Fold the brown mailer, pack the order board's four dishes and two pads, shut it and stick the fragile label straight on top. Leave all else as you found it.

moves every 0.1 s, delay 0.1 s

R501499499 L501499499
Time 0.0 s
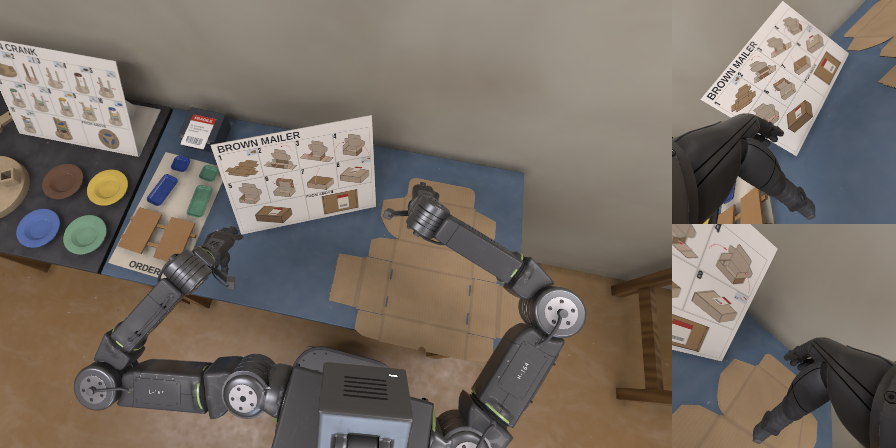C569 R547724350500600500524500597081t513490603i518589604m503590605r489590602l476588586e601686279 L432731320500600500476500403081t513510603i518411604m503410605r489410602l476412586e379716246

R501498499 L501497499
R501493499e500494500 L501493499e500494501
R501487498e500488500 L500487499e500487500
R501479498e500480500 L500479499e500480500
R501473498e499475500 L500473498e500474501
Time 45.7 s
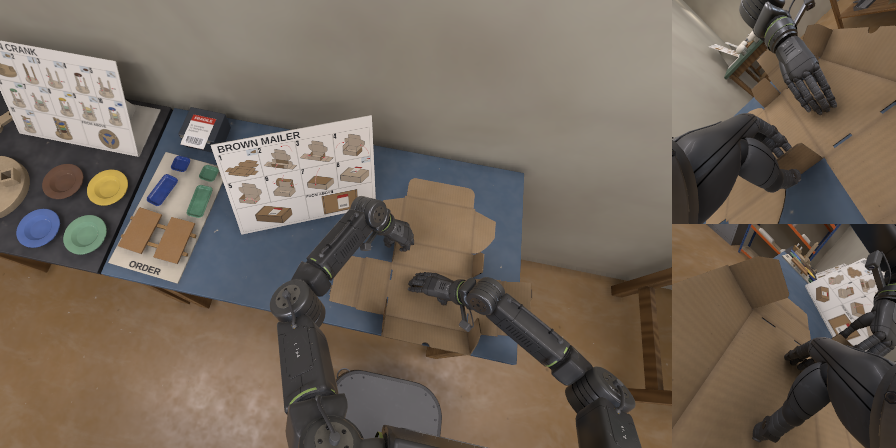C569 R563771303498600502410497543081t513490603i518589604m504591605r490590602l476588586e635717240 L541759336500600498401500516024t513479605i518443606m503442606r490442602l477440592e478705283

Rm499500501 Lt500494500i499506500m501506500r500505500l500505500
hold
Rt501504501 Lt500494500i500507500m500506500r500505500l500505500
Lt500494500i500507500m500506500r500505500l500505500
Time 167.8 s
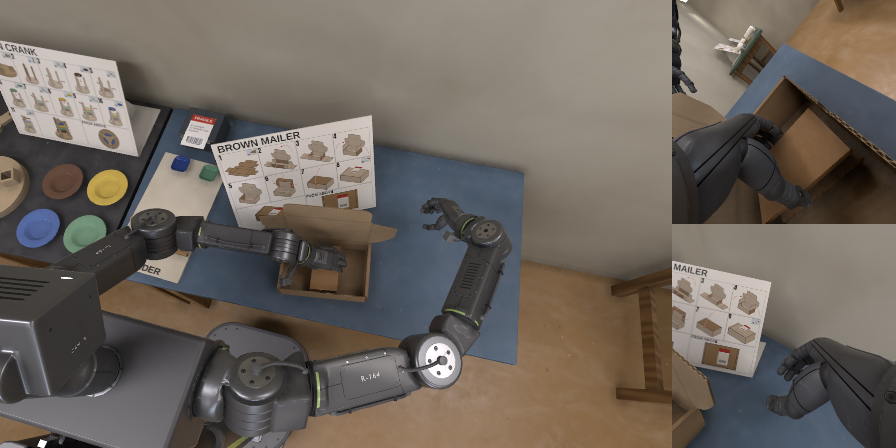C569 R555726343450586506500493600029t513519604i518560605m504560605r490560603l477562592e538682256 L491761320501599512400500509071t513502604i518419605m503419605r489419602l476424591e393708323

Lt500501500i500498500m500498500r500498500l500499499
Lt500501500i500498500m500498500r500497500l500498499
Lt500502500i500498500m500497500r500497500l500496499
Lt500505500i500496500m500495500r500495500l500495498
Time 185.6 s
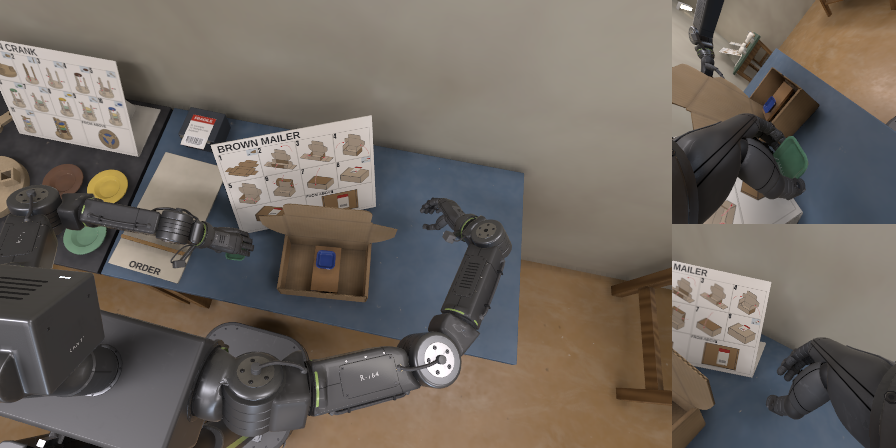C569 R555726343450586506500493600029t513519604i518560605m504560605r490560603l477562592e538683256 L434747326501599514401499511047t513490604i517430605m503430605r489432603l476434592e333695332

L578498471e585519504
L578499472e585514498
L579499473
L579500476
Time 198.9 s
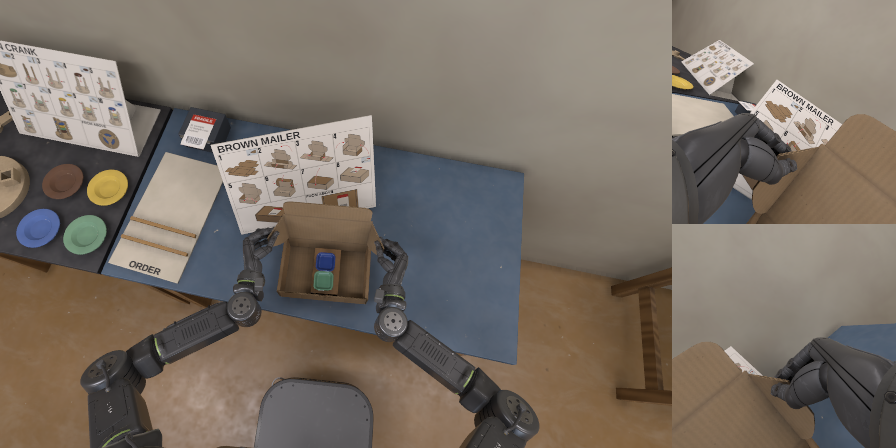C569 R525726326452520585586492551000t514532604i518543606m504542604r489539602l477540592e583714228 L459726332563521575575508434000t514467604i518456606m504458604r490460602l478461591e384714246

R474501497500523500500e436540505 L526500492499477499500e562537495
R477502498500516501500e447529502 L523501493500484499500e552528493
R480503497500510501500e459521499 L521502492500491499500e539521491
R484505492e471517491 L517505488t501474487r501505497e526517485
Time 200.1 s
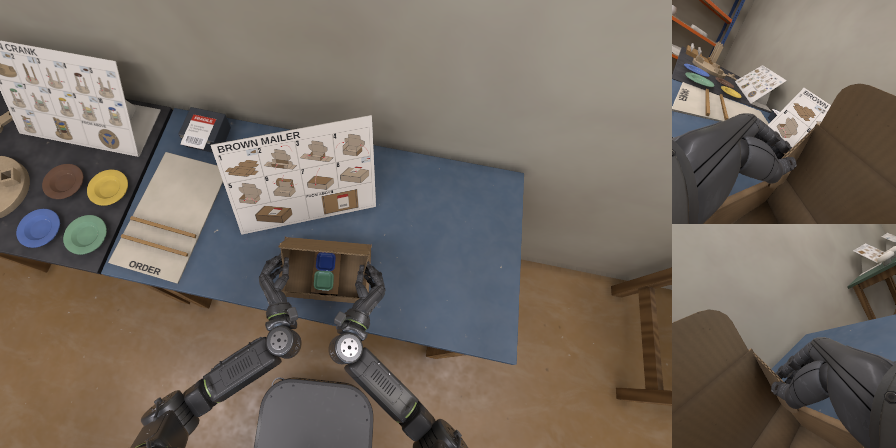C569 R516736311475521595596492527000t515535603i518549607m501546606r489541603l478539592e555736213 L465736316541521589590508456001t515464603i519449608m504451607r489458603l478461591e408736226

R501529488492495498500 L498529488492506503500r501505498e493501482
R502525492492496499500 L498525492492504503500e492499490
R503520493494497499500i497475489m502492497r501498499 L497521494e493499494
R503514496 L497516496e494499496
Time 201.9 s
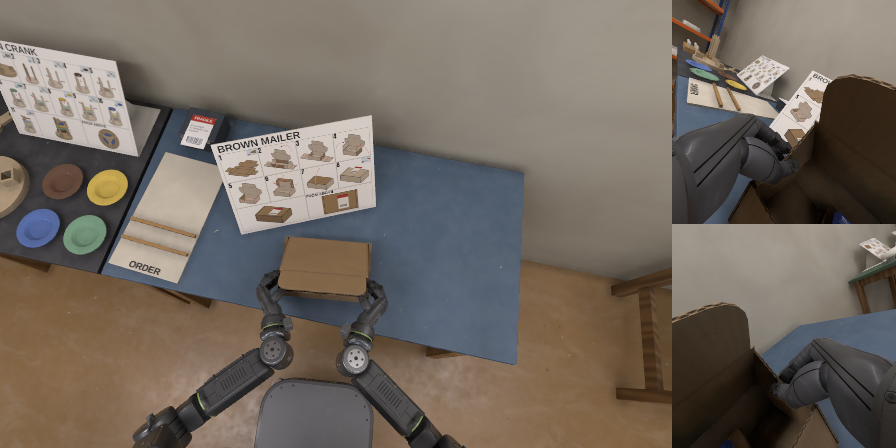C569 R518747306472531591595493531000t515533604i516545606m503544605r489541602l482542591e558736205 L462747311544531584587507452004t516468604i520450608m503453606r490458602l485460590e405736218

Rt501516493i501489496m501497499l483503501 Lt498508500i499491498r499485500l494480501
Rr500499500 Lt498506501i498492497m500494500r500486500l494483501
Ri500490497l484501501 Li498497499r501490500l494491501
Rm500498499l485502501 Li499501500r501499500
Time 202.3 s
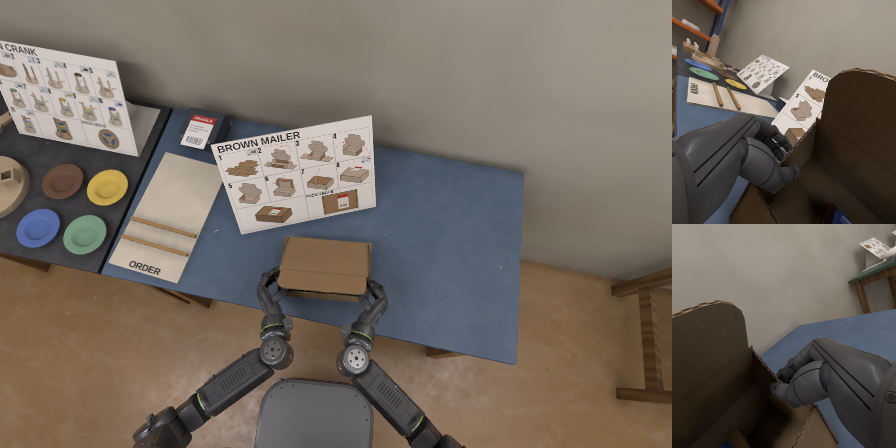C569 R518747306472531591595493531000t517533604i518545606m504544605r490539601l481544591e558736205 L462748311544531584587507451020t514476604i519442605m503445605r489444602l480443591e404736218

Ri498491497r501498499 Lt499500500i499503500r500502501l498501500
Rt499516493 L496498490
L489494472l500501500
L482487458502501506500t500506500i500495500m500495500r500496500l500495500e477493466
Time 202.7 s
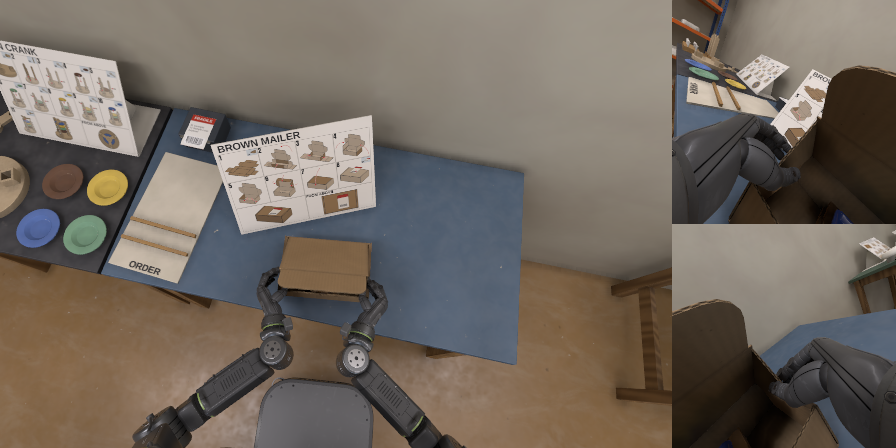C569 R518747306472531591595493531000t517533604i518546606m504544605r490539602l481544591e558736205 L462748311545531584587507451020t513476605i518444605m503444605r490443602l477442591e404736218

L479478455506502518500t500509500i500492500m500492500r500492500l500492500e476491460
L483471458509504529500e482491458
L490467463511504536500e485491466
L501465467512504539500e494495471
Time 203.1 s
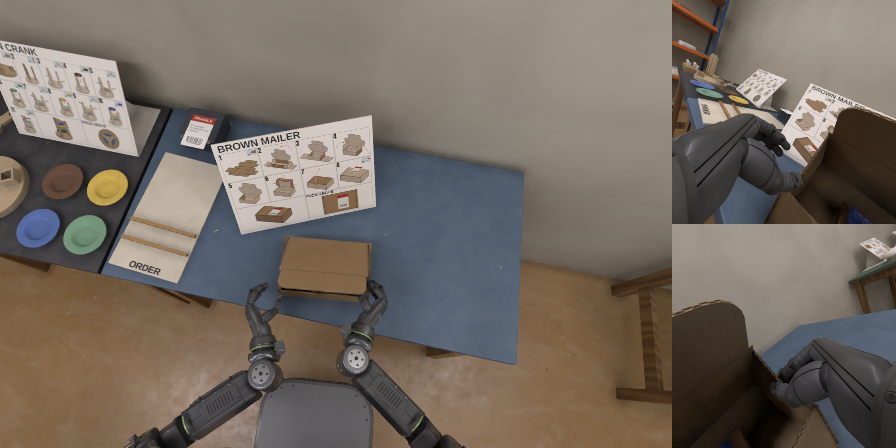C569 R518747306472531591595493531000t517534604i518546606m504544605r490539602l481544591e558736205 L456742297541534584584522450034t513484605i518438605m503437605r489437602l477435591e397734206

L512464472512504540500e503499478
L523465478512504540500e510503487
L532465483512504540500
Rt498517493l485501501 L539466490512504540500
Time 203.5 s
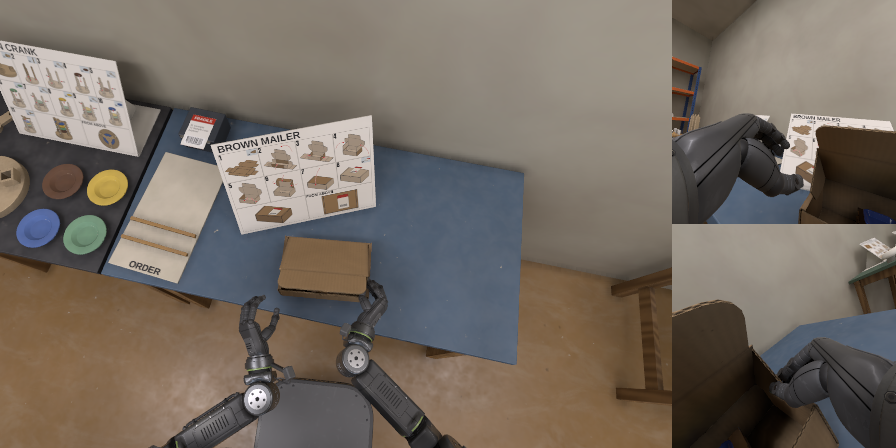C569 R518747306472531591595493531000t517534604i518546606m504544605r490539602l481544591e558736205 L458731288529540587562561451036t513485605i518436605m503436605r489436602l477434591e397733198

L543467497512505540500
L545468506512505540500
L546470514512505540500
L538475515511505534500
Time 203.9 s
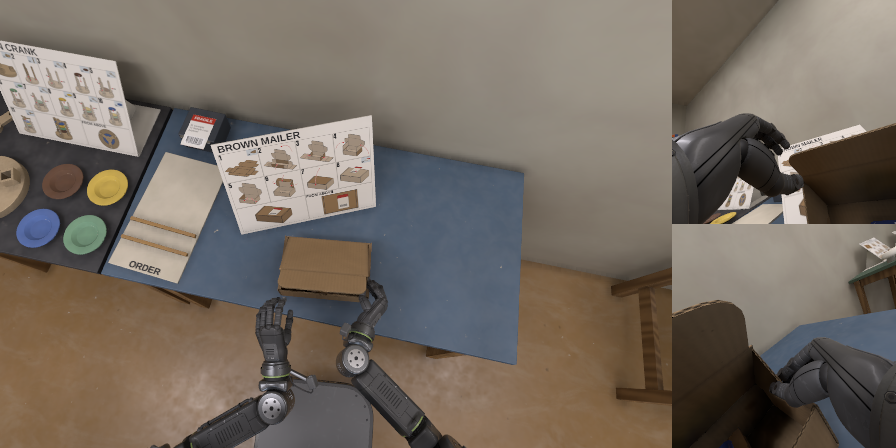C569 R518747306472531591595493531000t517534604i518546607m504544606r490539602l481544591e558736205 L471721286515539591527587458036t513485605i518436605m503436605r489436602l477434591e404736201

L525484511
hold
L504497502501501504500
hold
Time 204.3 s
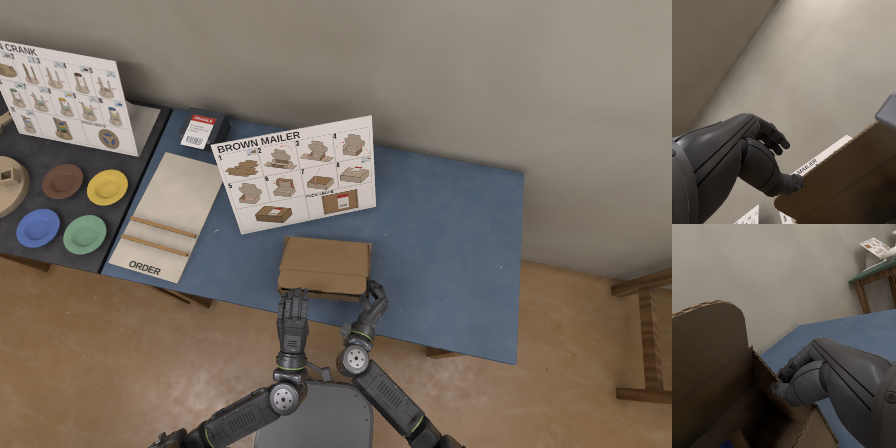C569 R518747306472531591595493531000t517534604i518546607m504544606r490539602l481544591e558736205 L480714290507535593499594465036t513485605i518436605m503436605r489436602l477434591e410738207

hold
hold
L499505503
L498510507498500500500
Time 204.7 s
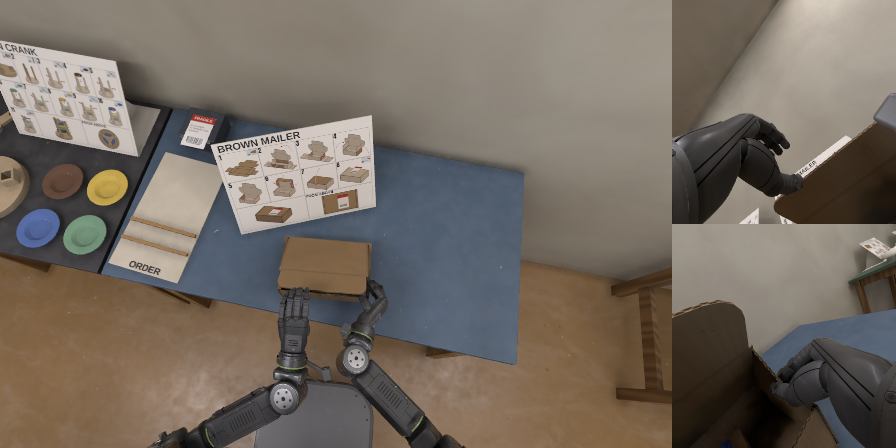C569 R518747306472531591595493531000t517534604i518546607m504544606r490539602l481544591e558736205 L480714290507535593497594465036t513485605i518436605m503436605r489436602l477434591e410738208

L499513511
L500513513497500500500
L501513514497500500500
L501512514497500500500
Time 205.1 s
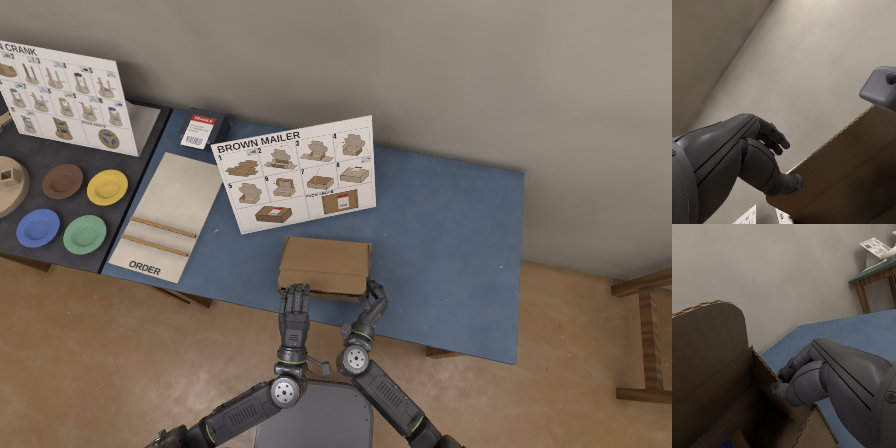C569 R518747306472531591595493531000t517534604i518546607m504544606r490539602l481544591e558736205 L480718293507537593497593463036t513485605i518436605m503436605r489436602l477434591e410738209

L501509510
L500505506498500500500
hold
Lt500496500i500502500m500503500r500503500l500504500
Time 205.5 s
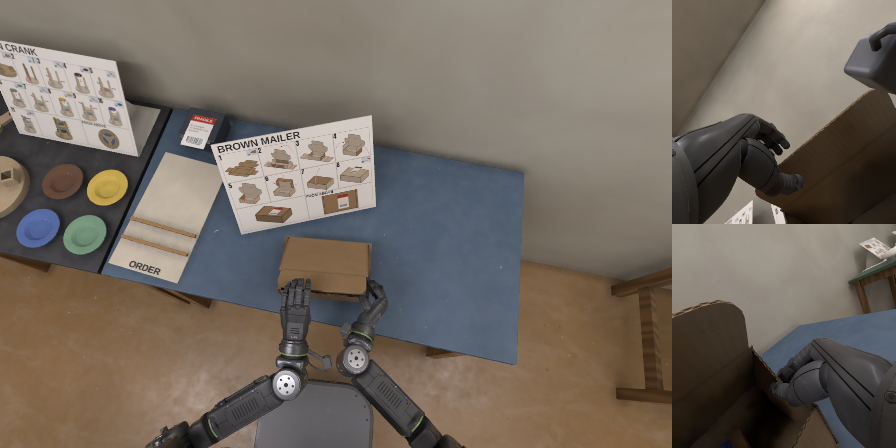C569 R518747306472531591595493531000t517534604i518546607m504544606r490539602l481544591e558736205 L480721296507539592497592461036t513485605i518436605m503436605r489436602l477434591e411738211

Lt500493500i500505500m500505500r500506500l500506500
Lm500505500l500506500
Lt500495500i500504500m500505500r500506500l500506500
Rt497516493r500497499 Lt500495500i500504500m500505500r500506500l500506500
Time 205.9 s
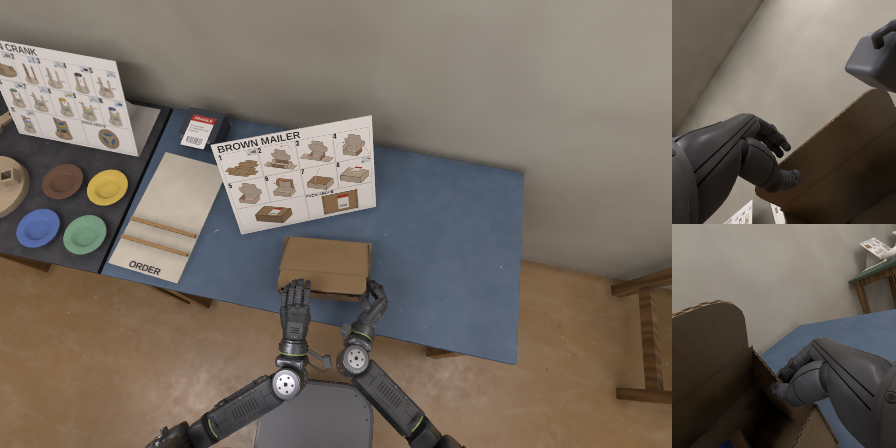C569 R518747306472531591595493531000t517534604i518546607m504544606r490539602l481544591e558736205 L480721297507540592497592461026t513479605i518441605m503441605r489441602l476440591e411738211

Lt500496500i500504500m500505500r500506500
Lt500496500i500504500m500506500r500506500l501505500
Rr501496498 Lt500495500i500504500m500506500r500506500l501505500
Lt500495500i500504500m500506500r500506500
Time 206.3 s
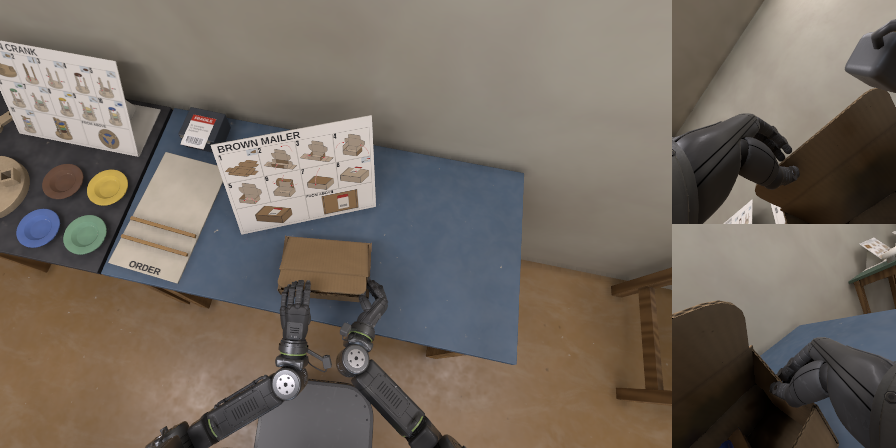C569 R518747306472531591595493531000t516534604i517546607m504544606r490539602l481544591e558736205 L480721297507540592497592461015t513474605i518445605m503448606r489448603l477447591e411738210

Lt500495500i500505500m500506500r500506500l500504500
Lt500495500i500505500m500506500r500506500l500504500
Lt500495500i500505500m500506500r500505500l500504500
Lt500499500i500505500r500502499l500504500
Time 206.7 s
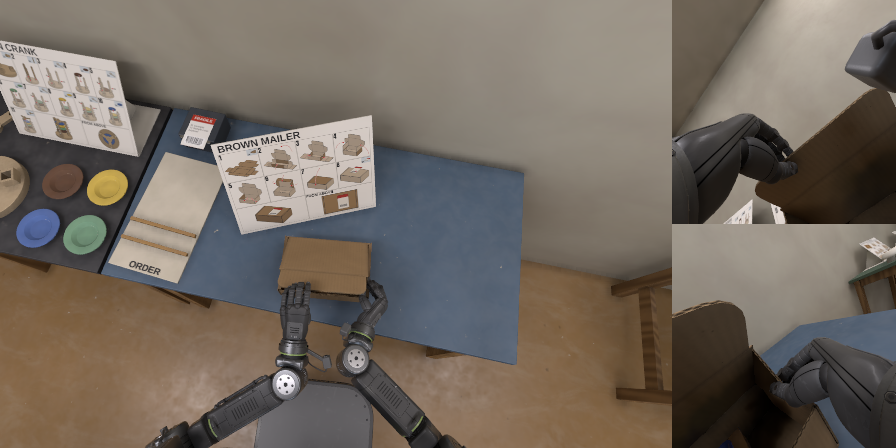C569 R518747306472531591595493531000t516534604i517546607m504544606r490539602l481544591e558736205 L480721297507540592497592461004t513469605i518451605m503455606r489455603l477452591e411738210

Li500505500m501502499l500504500
Li500505500
Lt501485495i500504498m501505498r501502499l500505500
Lt502475490i499509495m500507497r501503499
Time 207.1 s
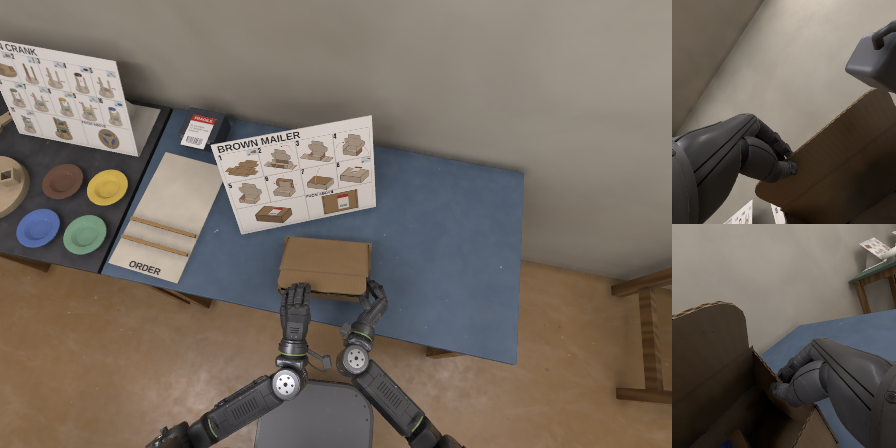C569 R518747306472531591595493531000t516534604i517546607m504544606r490539602l481544591e558736205 L480721297507540592497592461001t513470605i518456606m504456606r489455602l477456592e411738210

Lt504468483i499513492m500510495r501504498
Lt504469484i499512493l501502499
Ll501503499
Ll502503499
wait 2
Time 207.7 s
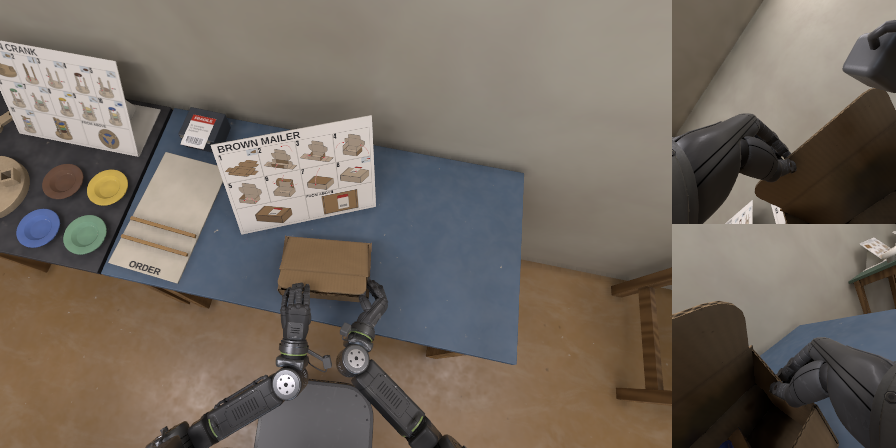C569 R518747306472531591595493531000t516534604i517546607m504544606r490539602l481544591e558736205 L480721297507540592496592460000t512467605i515457604m501457606r490456602l476458592e411738210

Rt499509497i500495499m500499500r500498499l495500501
Rt499500500i500501500m500499500r500499500l501500500
Rt500499500m500501500r500501500l500501500
Rt500499500i500502501m500502500r500503500l500501499
Rt500499500i500503501m500503500r500504500l500502500
Rt500498500i499504501m500504500r500504500l499504500
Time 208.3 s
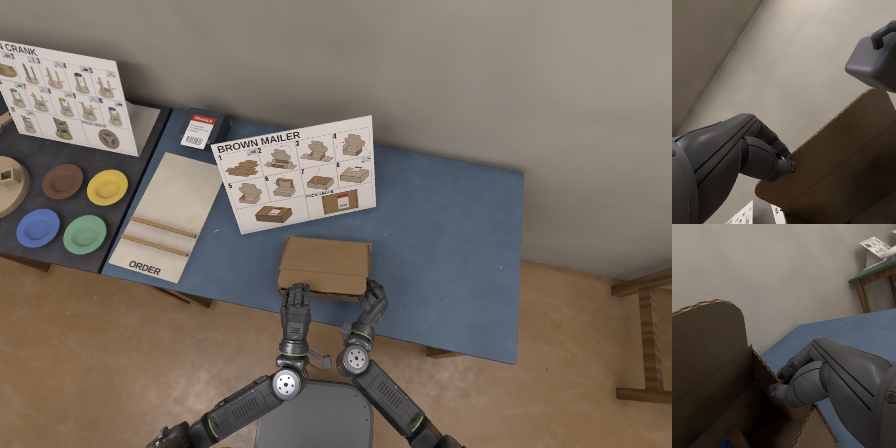C569 R518747306472531591595493531003t517531604i518548607m504546606r490540602l482543590e558736205 L480721297507540592496592460000t512467605i515457604m501457606r490456602l476458592e411738210

Rt498491500i499511499m500510500r500512500l494516501
Rt497492500i500510498r499510500l496516501
Rt497495500i501506498r500508500l497511501
Rt498498500i501501499r500507501l498504501
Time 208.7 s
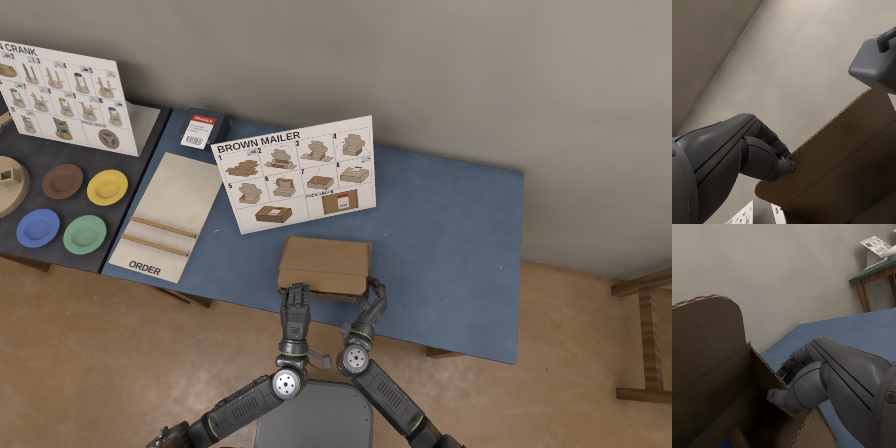C569 R518748306472531591595493532020t515524604i517557606m504555606r489551602l478557591e558736205 L480721297507540592496592460000t512467605i515457604m501457606r490456602l476458592e411738210

Ri500498500l499500501 Lt504470485i502512495m503510494r500503499l501503499
Rr500503500
R502498489l500499500 Li500510495
R505494470e508498472 Li495507496l501504499
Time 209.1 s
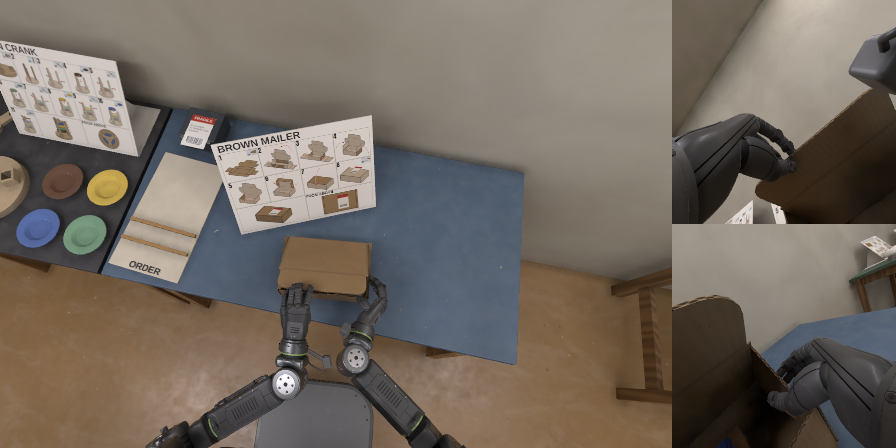C569 R518748306472531591595493532020t513523604i517556606m504556606r490556602l477558592e558736205 L480721297507540592497592460000t513468605i523458604m501458605r489456602l476458592e411738210

R515488466499494496500t499505500i500494499m500494499r500495500l500495500e523491464
R527482480498484489500 Lt504470484i497509496l502504498
R536476501497474483500i500494500m500494500l500495500
R540474515496468480500t500504500i500496500m500495500r500495500l500495500
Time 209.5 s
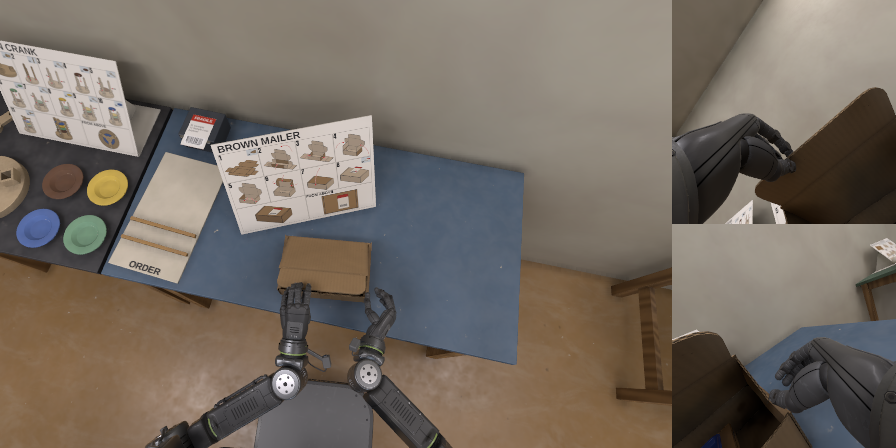C569 R523744298465535587590488541012t512527604i517551605m504551605r490552602l477554592e565733196 L480721297507540592496592460000t512467605i519456604m501457606r489456603l476458593e411738211

R537475523495465478500t500504500i500496500m500495500r500495500l500495500 L500505496501500499500i498511495m503512494r501504498
R530477529494465477500t500504500i500495500m500495500r500495500l500495500 L499514490503500499500t505472485m503513493l500499501e493498498
R522479533494466478500t500505500i500495500m500495500r500495500l500495500 L498522485504500499500
R514483537495469480500t500505500i500495500m500496500r500495500l500495500 L498525483504500499500m499512494l499499501
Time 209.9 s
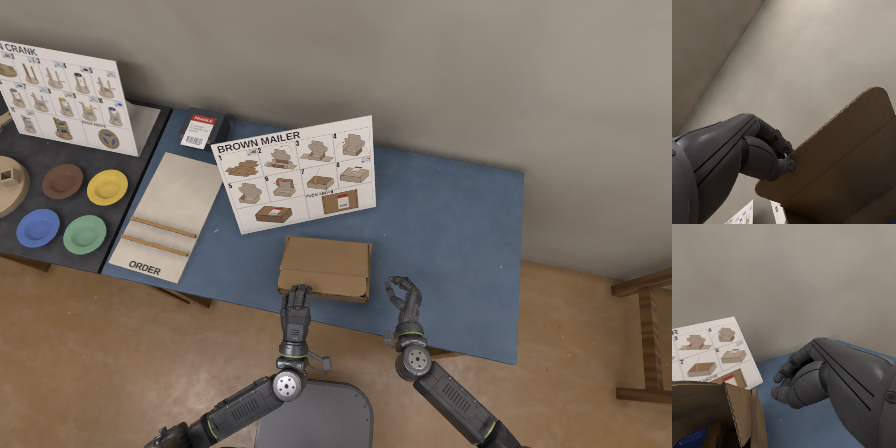C569 R533738306446550567563472572002t512531604i517546605m504545605r490546602l477548592e590715203 L480723295507538592497592462000t513466604i520456605m505456606r489455603l478462591e410738210

R507486538496471482500t500505500e526445549 L498525484504500499500
R503488538496474484500t501506498i500496499m500498499e520439556 L499524486504500499500
R503489535496476484500t502516493i499490496m500495498e514434558 L499522489505500499500
R505491533496478485500t502519491i499488495m500494497e506435555 L499520491505500499500t504472485l500499500
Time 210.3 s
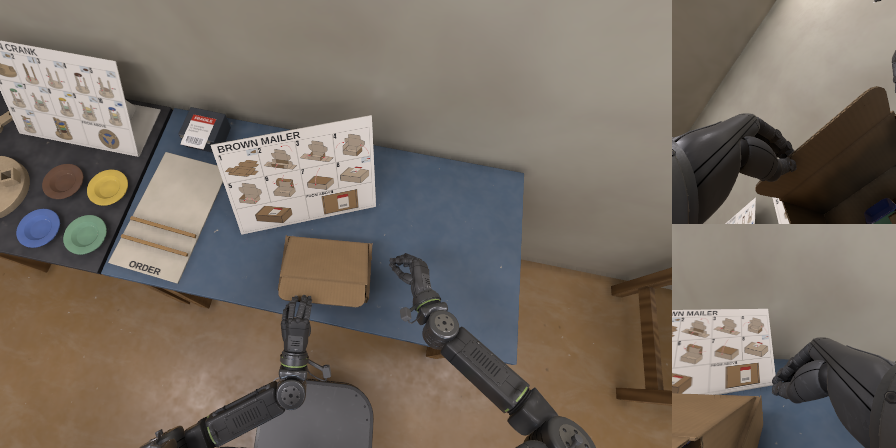C569 R534734317438564546531466589000t512535604i518543606m504542605r490542602l477544592e599698218 L480731291507533594498594467000t513466604i520456605m508456606r489455602l479462591e407737208

R502491535496476483500t501510496i500493497m500497498e496436557 L499522491506500500500
R496491539495472481500t501502500i500496499m500499500 L499525490507501499500
R487492539495469478500t501501499i500497499 L499516493
R477493536495467476500e462452564 L499499500502501500500t505472485m497513493l501500500e500499501
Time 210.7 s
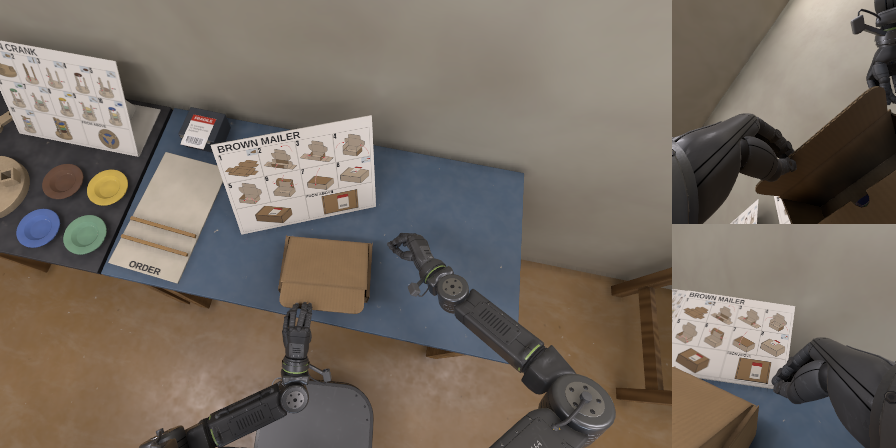C569 R533732328440576525498467594000t512536604i518543606m503541605r490542602l477544592e599679236 L480738288507526596498596474000t513466604i520456605m508456606r489455602l479461591e407737209

R467494531495466475500t500502499i500498499m501499499e455466559 L500483505498500500500e499499502
R459497526494466475500t501504499i500499500e450482553 L500473509496500500500
R453500523494466475500e444495549 L500471511495500500500
R450502521494466476500 L500471513494500500500
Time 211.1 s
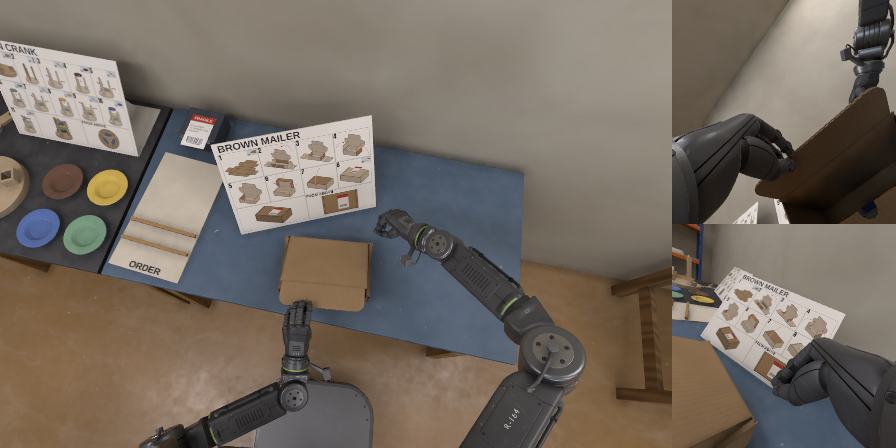C569 R523732338457590501455478586000t512535604i518542605m504541605r490542602l477544592e586667256 L480733290507528596498596472000t513466604i520456605m502456606r489455602l479461591e407737209

R445506518495469478500i499498499 L500473513493500500500
R440511516496474482500 L500474514493500500500
R435522511497482487500 L500479511495501500500
R432535505499490493500
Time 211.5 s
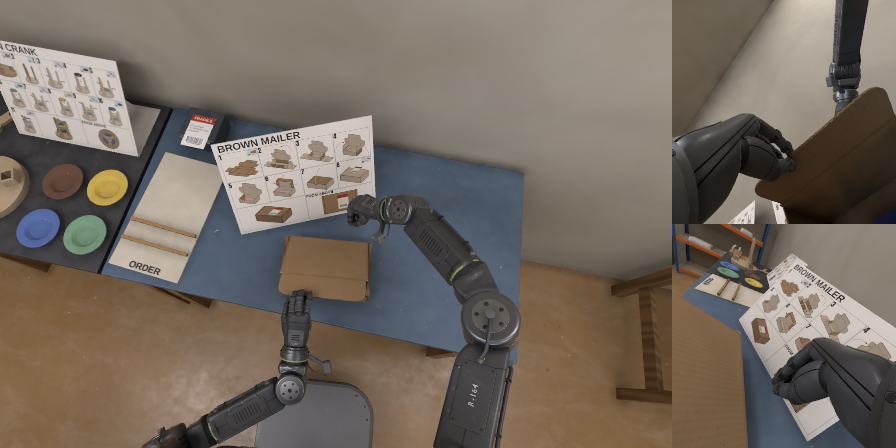C569 R507735344482597485425496566000t512535604i518543606m504541605r490542602l477544592e564669270 L480725294507536593497593464000t513466604i520456605m502456606r489455602l479461591e409738209

R440544498 L499493502499500500500
R454547493
R471541489
R484532486 L501499498t507471485l498499500
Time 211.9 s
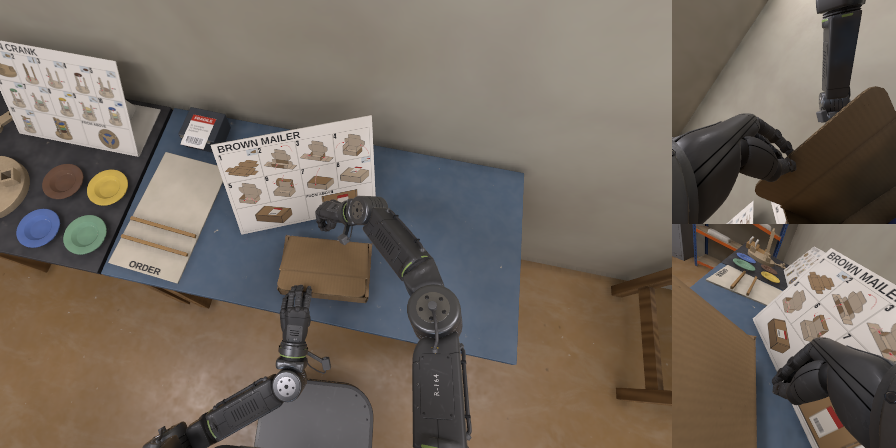C569 R489748344487598483421501562000t512535604i518543606m504541605r490542602l477544592e543678275 L480723296507538592497593463000t513466604i520456605m502456606r489455602l479461591e410738210

R492520488 L501501498501500499500
L501504497502500499500
Ri500497499m500498500r500498500l500499500 L500508497504500499500
Rt502513495i499491497m500495498r500496500l500496500 L500513497506499499500
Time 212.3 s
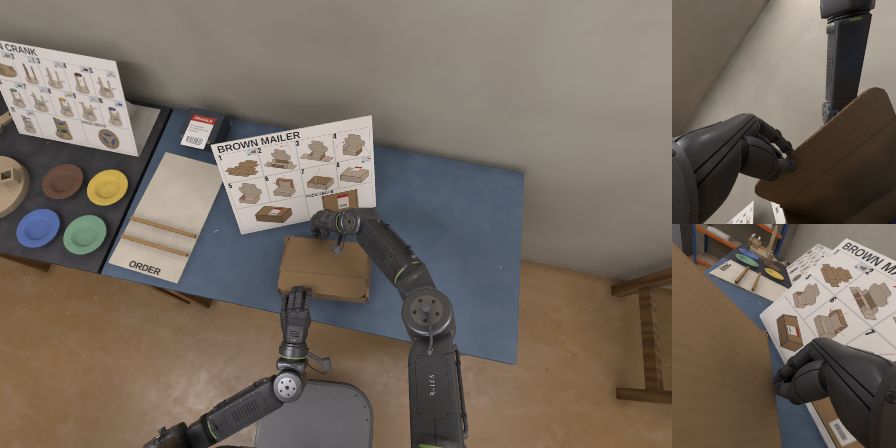C569 R486754341487598484421500562000t512536604i518543606m504542605r490542602l477544592e541683274 L480723295507536593497593464000t513466604i520456605m502456606r489455602l478461591e410738210

R500501497t504522489i498486494m500492496 L500517498506500499500i496512494m502513492
Rt505526485i498483492m500491495 L500521498505500499500
Rt504525486i497482491 L500523500504500499500
Rt504521488 L500525503503501499500t504471484i502513494m500511494l499499501
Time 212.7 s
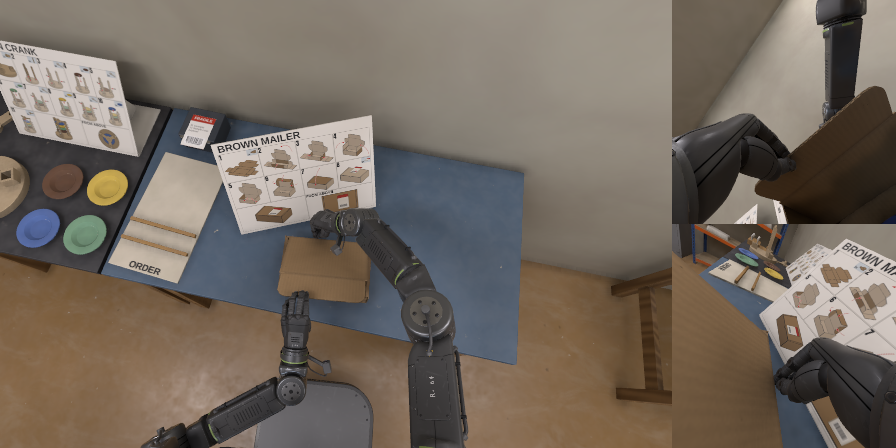C569 R486754341487598484422500562000t511543601i518543606m502539604r490538602l477540592e541683274 L480728293506530595498595470000t513466604i514456604m504456606r489455602l478461590e409738210

Rt505519489 L500527505503501499500
Ri498481491 L501529507504501499500
L501530511504501499500
L501530514
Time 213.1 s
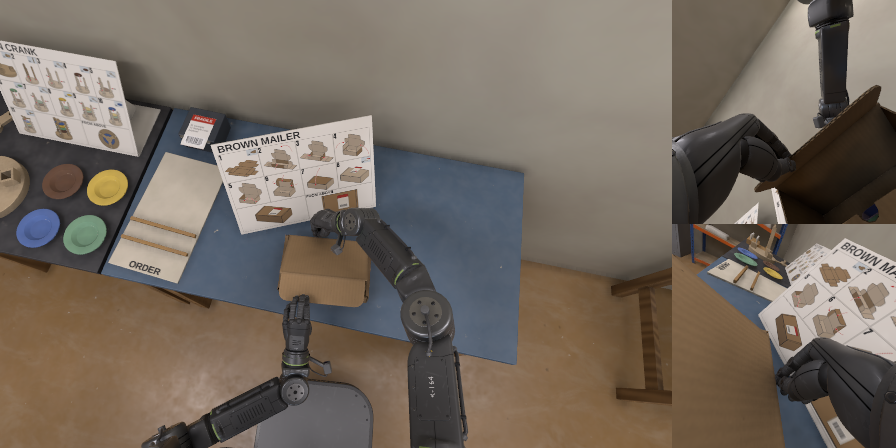C569 R486754341487598485422499563000t511545601i518545606m502539604r490538602l477540592e541684274 L480735293506525597498597475000t512466604i514456604m504455606r489456602l478463590e409738210

Rt504514492i498483492m502495497 L501528517498501500500
Rt503506497i500488496m502497499 L502525520492501500500
Rt501497500i500493498m501499500 L502522523487501500500
Rt500494501i499496499m501500500 L502520524483500501500t504464484i502511495m500514495e506500506
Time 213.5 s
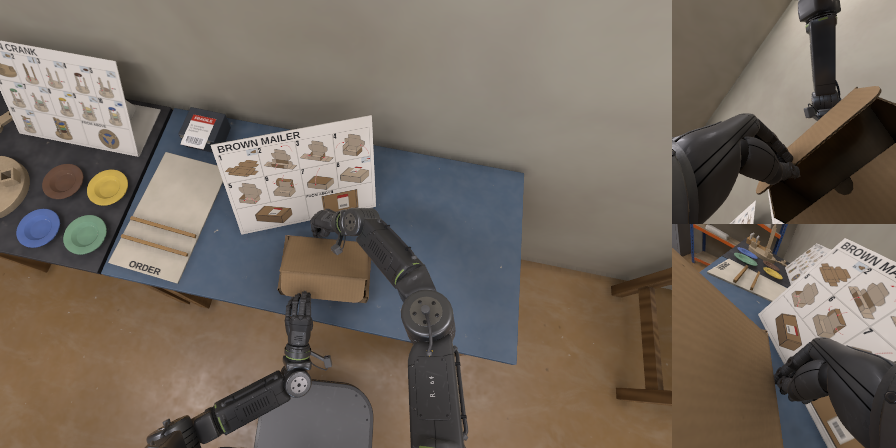C569 R486755341487598484422500562000t512544601i520544606m503540605r490538602l477540592e541683274 L480743297507526596498597474000t513466604i515459603m504456605r490459601l477460591e411738214

L501514522483500501500t504477488i502509496m500506497l500498500
Rt499497500i499498499 L502509520484500501500t504476487i502510495
L501500508487500501500t503481491i502507497m499503498r500497501l499495501
Ri500497499 L499488487490500501500t501500498i501494500m500490501r500491502l498487502
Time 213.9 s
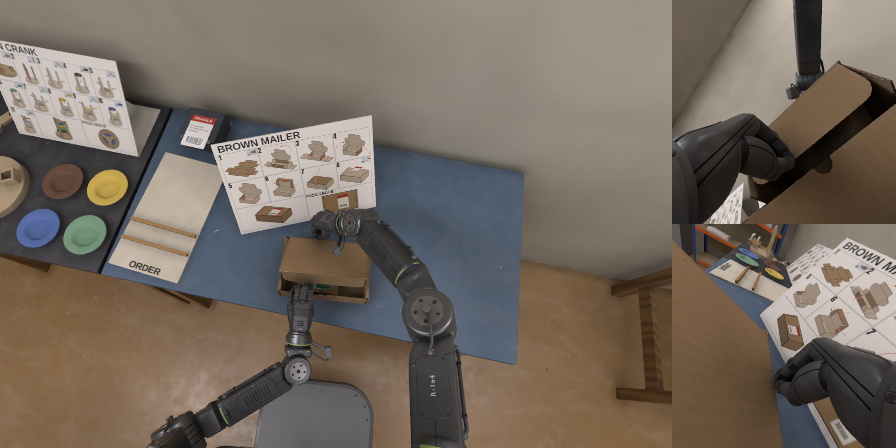C569 R486755340487598484422500562000t513540601i519543606m504539605r490538602l477540592e542683274 L481749304507543590497590457000t513463603i516457604m505460604r490459601l477459591e413738215

Rt498498500i500498499m499501500 L497477469493500501500t500520501i501484501m499478502r499476502l499479501
Ri500499500 L497469459495500501500t499527501i500481501m500475501r500480501l500478500
Rt498498500 L497461463495500500500t499523501i501478501
L498454474495500500500t500512500m499487499r500492499l501491499e497499480
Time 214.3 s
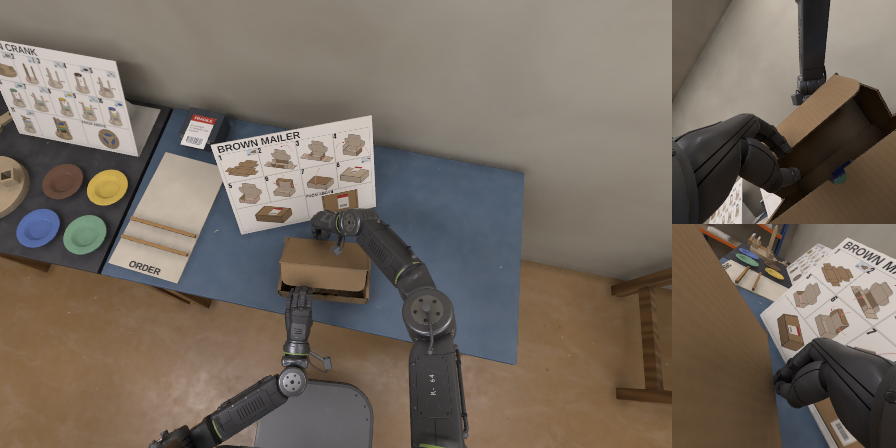C569 R486755340487598484422500562000t512539601i520543606m503538604r490538602l477540592e542683274 L480742295506551586496586449030t513482604i517440605m504439605r489438603l475436593e411738208

Ri500499500 L499449489495500500500i500494500m499491499l501496499e504501493
L500447503495500501500m500498500
L501448516494500501500i500501500m500502500
L502451526492500501500e525505534
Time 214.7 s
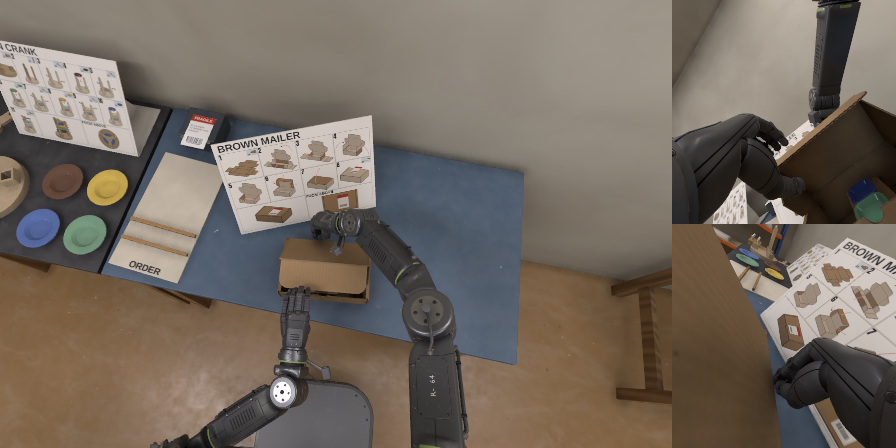C569 R486755340487598484422500562000t512539601i520543606m503538604r490538602l477540592e542683274 L480726292506556582496583444046t513489604i518431605m503430605r489432602l476430592e412738204

Rt498497500 L503458535488500501500m500502500e524502555
L504465543484500502500e527497566
L504475537485501502500e524495557
L503485522490501501500
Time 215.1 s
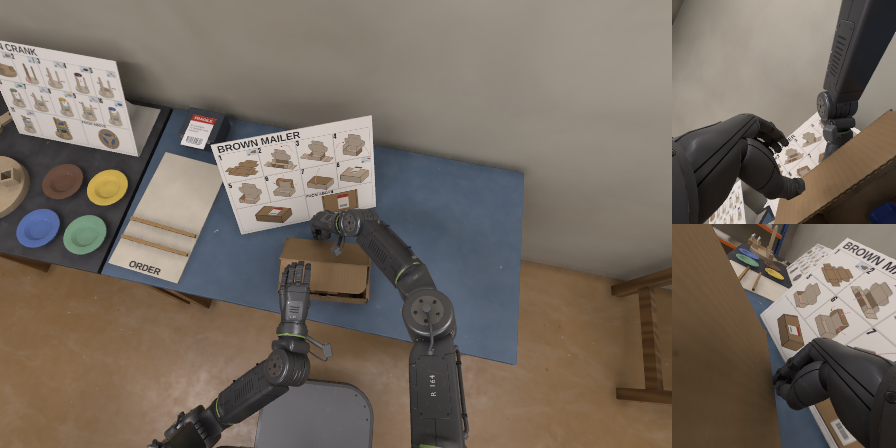C569 R486755340487598484422500562000t512539600i520543606m503538604r490538602l477540592e542683274 L480714304505567574496574433045t513489604i518432605m503432605r489432602l476430592e420739218

Rm500503501r500504500l500502500 L502492508
Rl500504500
hold
Rm500501501r500497500l500498500
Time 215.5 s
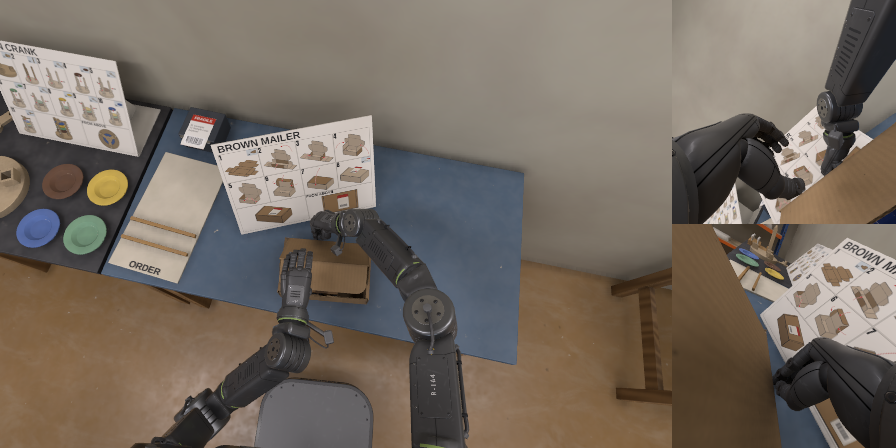C569 R486755340487598484422500562000t512538600i520543606m503539604r490541602l477542592e542683274 L481711308505572569495569428045t513489604i518432605m503432605r489432602l476430592e424738227

hold
Rr500497500l500497500
hold
R500499497
hold
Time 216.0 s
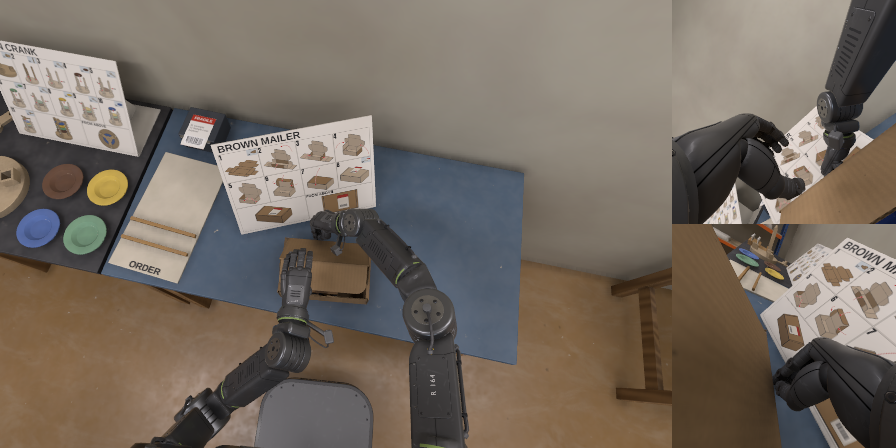C569 R486755340487598484422500562000t512538600i520543606m503538604r490538602l477540592e542683274 L481711308505572569495570428045t513489604i518432605m503432605r489432602l476430592e424738227

hold
hold
L500501500499500500500m500499500r500499500l500499500
L500508503496500500500t500506500i500494500m500494500r500494500l501496500
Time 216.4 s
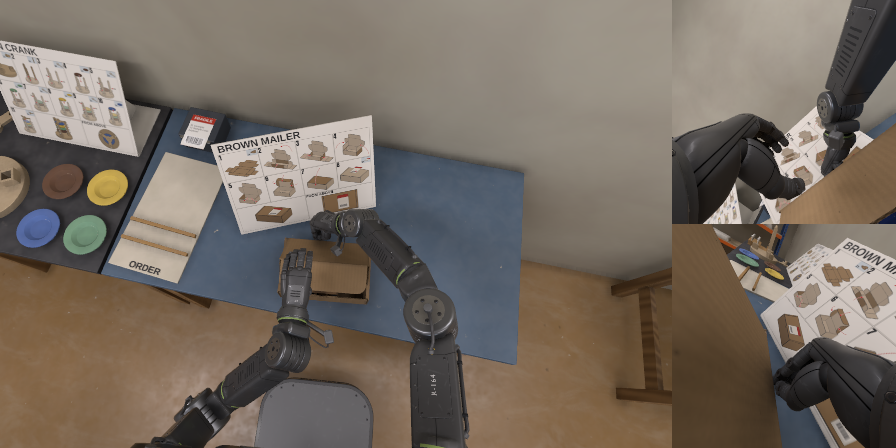C569 R486755340487598484422500562000t512538600i520543606m503538604r490538602l477540592e542683274 L481711308505572569495569428045t513489604i518432605m503432605r489432602l476430592e424738227

R500499497 L500515507493500501500t500503500i500497500m500497500r500497500l500497500
L500516506t500503500i500497500m500497500r500497500l501499500
R500499497 L501514502496500500500t500498500i500502500m500502500r500502500l500502500
R500499497 L500512499t500494500i500503500m500501500l500501500
